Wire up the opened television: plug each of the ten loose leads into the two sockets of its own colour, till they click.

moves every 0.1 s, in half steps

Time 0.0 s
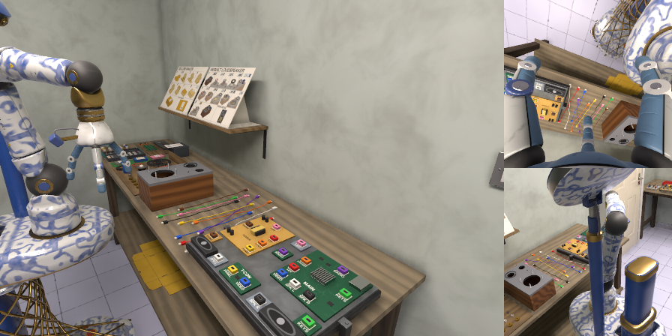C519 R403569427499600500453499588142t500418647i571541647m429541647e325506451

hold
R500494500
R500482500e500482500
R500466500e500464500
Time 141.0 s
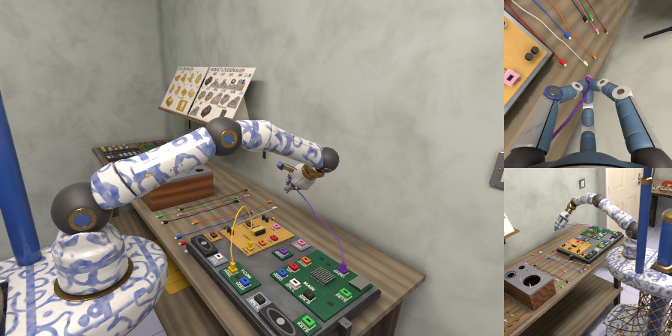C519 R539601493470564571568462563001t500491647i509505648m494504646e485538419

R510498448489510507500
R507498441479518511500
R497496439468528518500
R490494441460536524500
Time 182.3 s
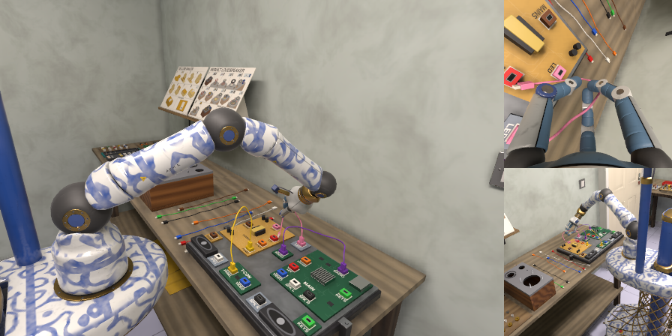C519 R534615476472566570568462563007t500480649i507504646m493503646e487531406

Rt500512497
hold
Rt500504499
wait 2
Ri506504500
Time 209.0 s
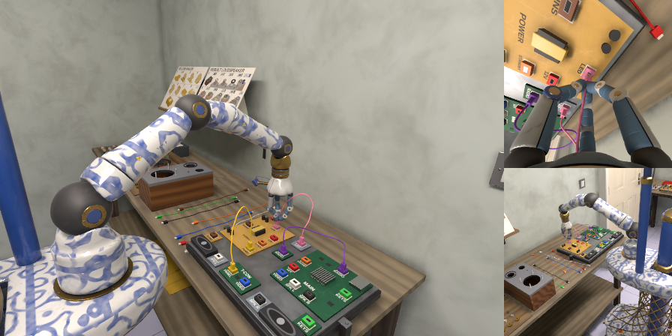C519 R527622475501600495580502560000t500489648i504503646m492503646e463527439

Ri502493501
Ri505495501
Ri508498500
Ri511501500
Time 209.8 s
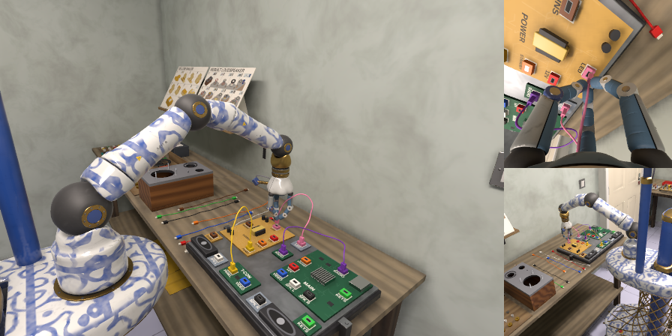C519 R527621475501600494580502560005t500491648i515505646m494503646e463527439

Ri495501501
Ri493499500
Ri490496499
Ri494497499
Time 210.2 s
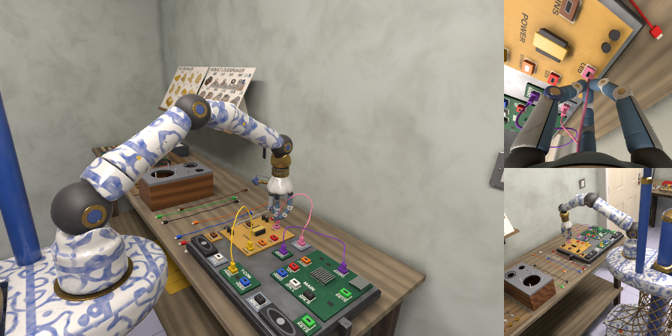C519 R527621475501600494580502560001t500491647i509505648m494503646e463527439

Ri497498499
Ri498499499
hold
hold
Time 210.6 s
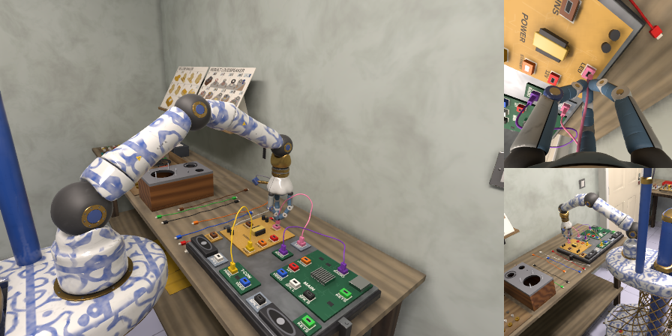C519 R527621475501600494580502560001t500491647i509505648m494503646e463527439

R494500506488502493500
R488498510476504485500
R484498514467506480500
R485498512464506476500
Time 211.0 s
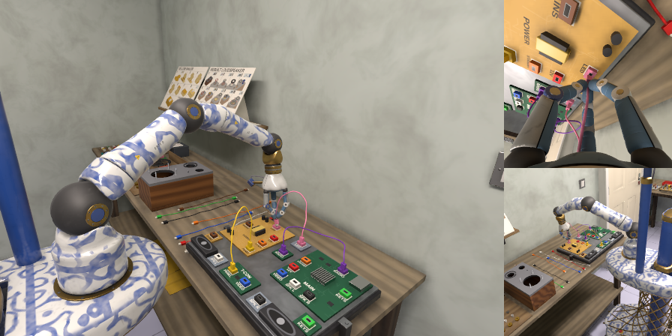C519 R525621476512596475582504557001t500491647i509505648m494503646e457530446

R487496512470504478500
R488496510478504484500
R494498504488502491500
hold
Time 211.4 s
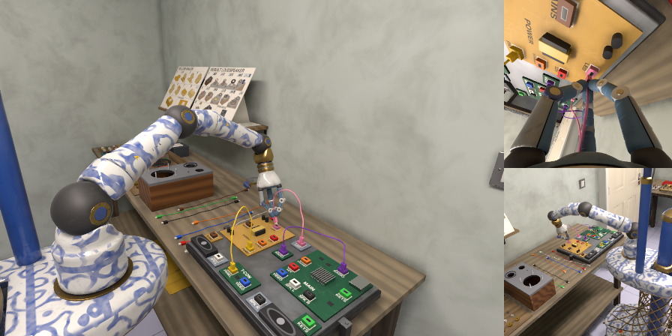C519 R524620478521590463584503555001t500491647i509505648m494503646e451536452

hold
R498500499
hold
R500500500
hold
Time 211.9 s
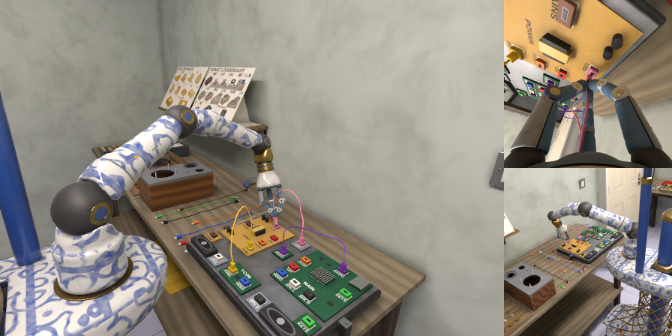C519 R524620478521590463583503555001t500491647i509505648m494503646e451536453

R503504503
R504506508
hold
hold
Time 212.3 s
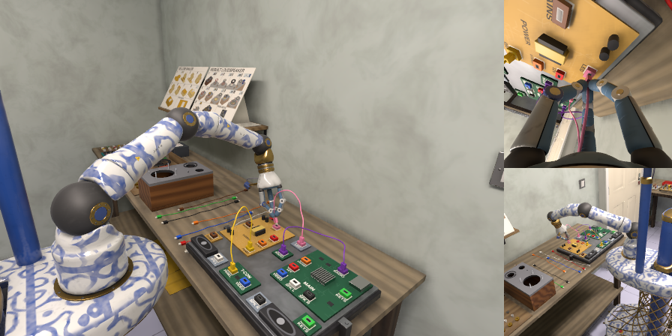C519 R524621479521590463583503555001t500491647i509505648m494503646e452538453

R500500500
hold
hold
R500500500
R499502502
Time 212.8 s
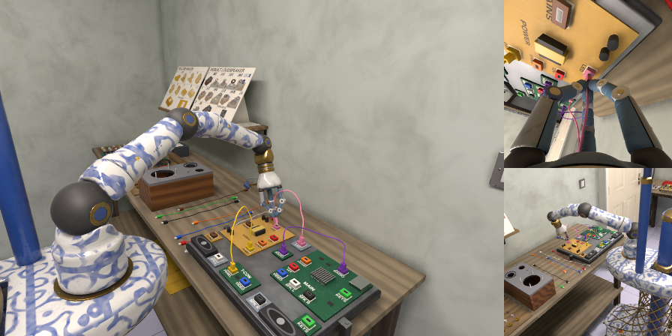C519 R524621479521590463583503555001t500491647i509505648m494503646e452538453

R502502501
R503502499
R501502498
R500502500
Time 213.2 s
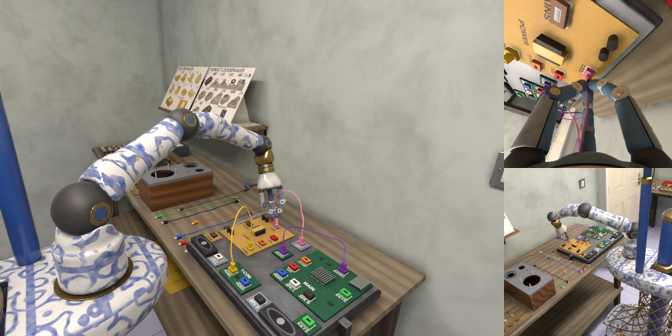C519 R524622479521590463583503555001t500491647i509505648m494503646e452538453

R500502500
hold
hold
hold
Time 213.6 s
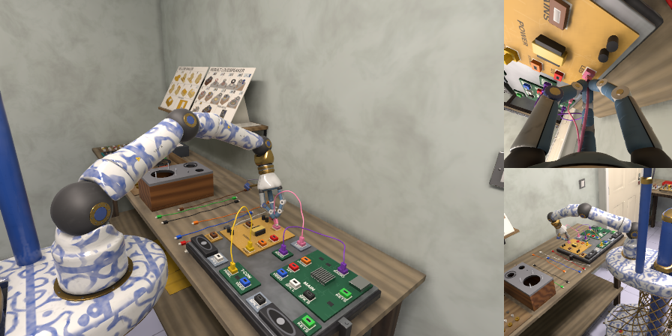C519 R524622479521590463583503555001t500491647i509505648m494503646e452538453

hold
hold
hold
hold
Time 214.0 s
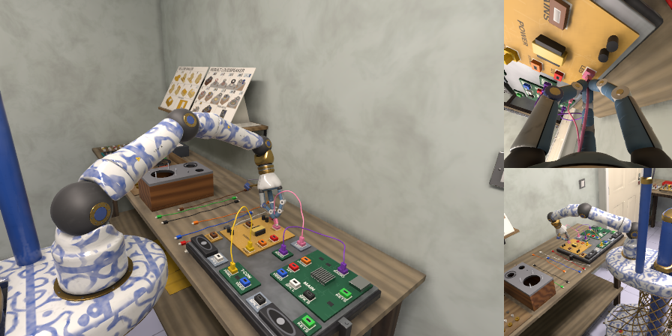C519 R524622479521590463583503555001t500491647i509505648m494503646e452538453

R497500503500498500500
R496500505500496500500
R497500503
R498500499502498501500
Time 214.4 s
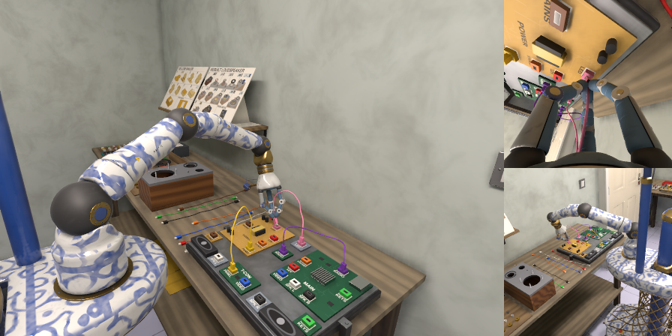C519 R524622480522590463582503556001t500491647i508505648m494503646e452538453

R502500494511498506500
R509500488521500514500
R510498484525500518500e526470469
R509498486527500518500
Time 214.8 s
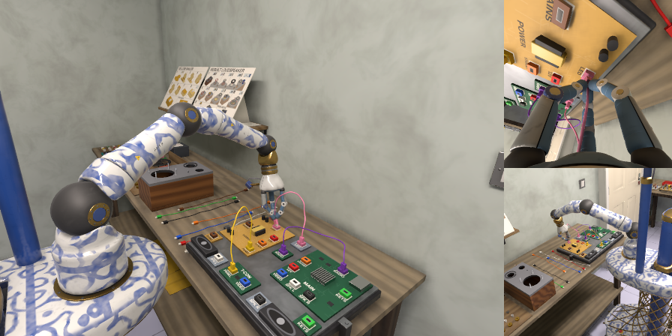C519 R525623478514596475582503557001t500491647i508505648m494503646e455533449

R509500486526500516500
R510500484526500516500
R510500484525500518500
R510502484524500515500
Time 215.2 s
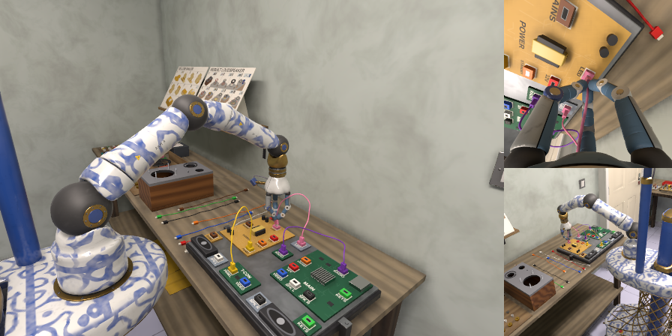C519 R526622476502600494582502558001t500491647i508504647m494503646e462527440

R507504492516500510500
hold
R500504500
hold
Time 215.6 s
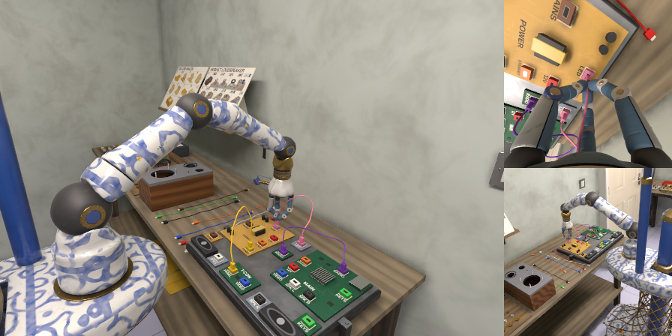C519 R527622475497600501582502558001t500491647i508504647m494503646e465526436

hold
R498504499507500505500
R497504501512500509500
R497502501515500512500
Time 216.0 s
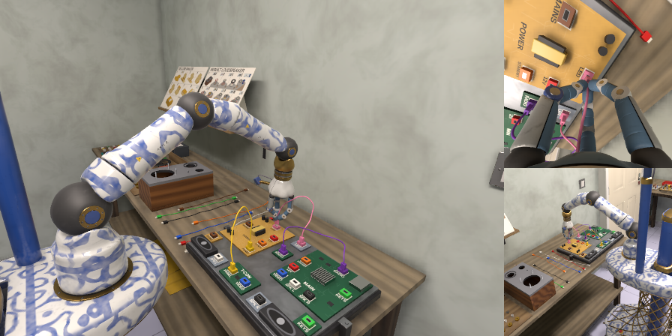C519 R527622475494600506582501558001t500491647i508504647m494503646e466526435

R497500501515500512500
R498500499510500508500
hold
hold
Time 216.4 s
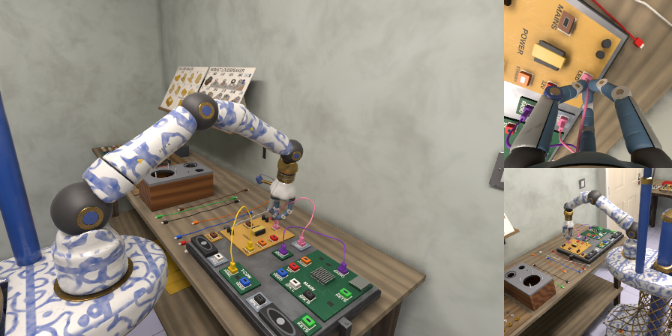C519 R526622476488598513581502558001t500491647i508504647m494503646e469525431

hold
Rm502499499
Rm503499498
Rm504499498
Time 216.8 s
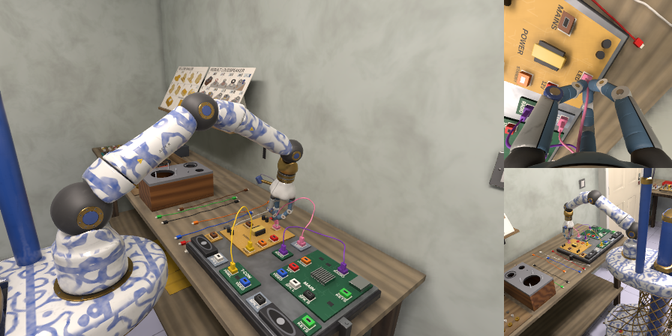C519 R526622476488598513581502558001t500491647i508504647m494503645e469525431

Rm503499498
R500500500m501500499
Rm501500500
hold
Rm501499500
R500500500
hold
hold
R500498500
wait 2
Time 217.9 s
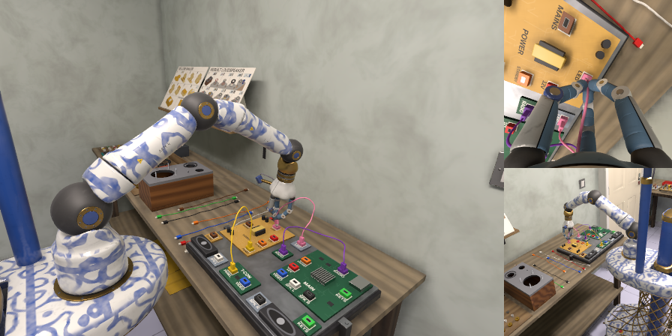C519 R526622476488598513581502558001t500491647i508504648m494503646e469525431

hold
hold
R497500501
hold
R500502500
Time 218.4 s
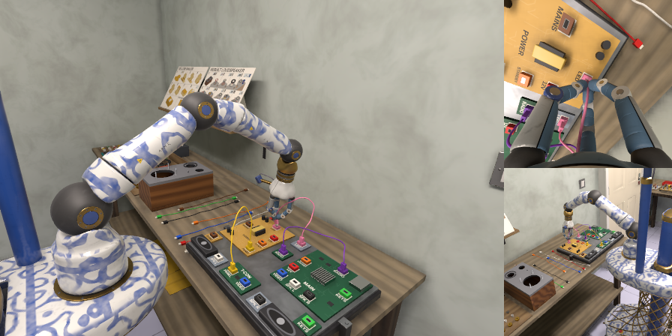C519 R526622476488598513581502558001t500491647i508504648m494503646e469525431

R500504500
R500504500
R503504497507500505500
R505504493512500509500m500499499
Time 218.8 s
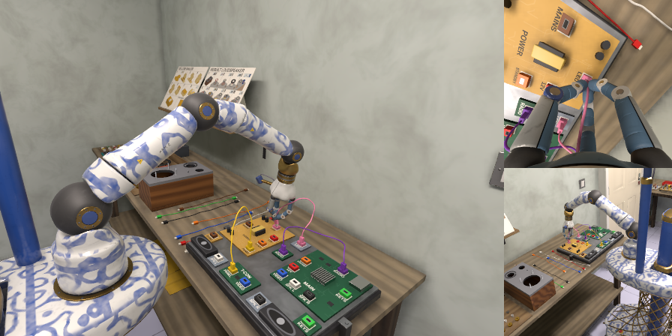C519 R526622475486598516581502558001t500491647i509504648m495503646e470525431

R505504493508500507500
R501506496500500500500
R497506501487500489500m501499499
R495504502475500480500
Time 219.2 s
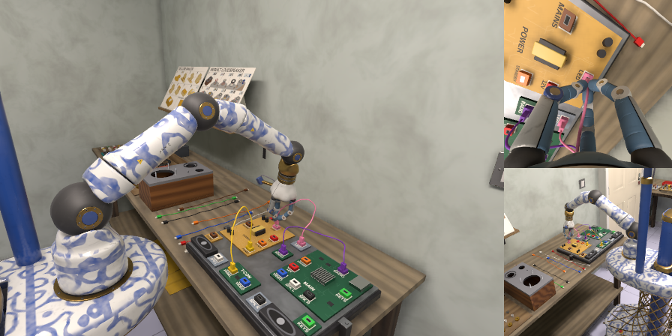C519 R526622475490599512581501558001t500491647i508504647m494503645e470525431

R496504505475500480500
R497504503480500484500m501499500
R500504500489500490500m501500500
R500504500
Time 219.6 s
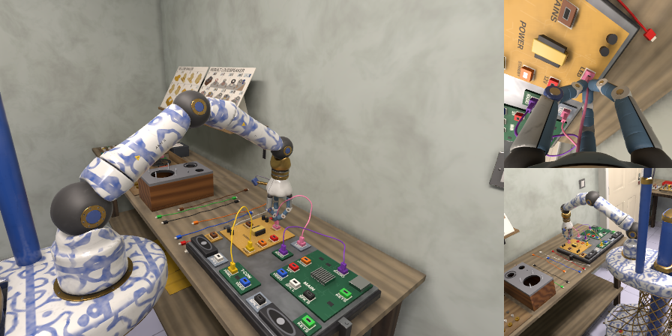C519 R526622475500600501581499558001t500491647i508504647m494503645e463525437

hold
hold
R501504496
R502504494
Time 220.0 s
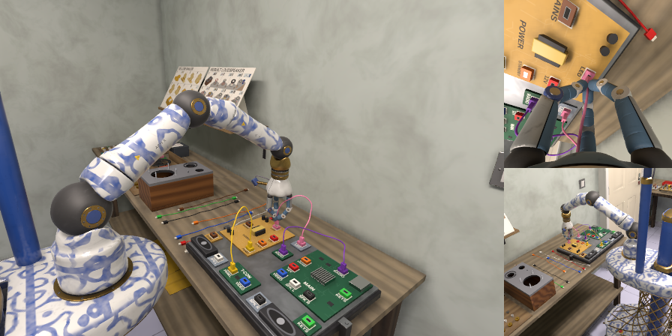C519 R526622475500600501581499558001t500491647i508504647m494503645e463525437

R504504495
R504504495i497500499
R501502496i496500498
R501500498i495499497
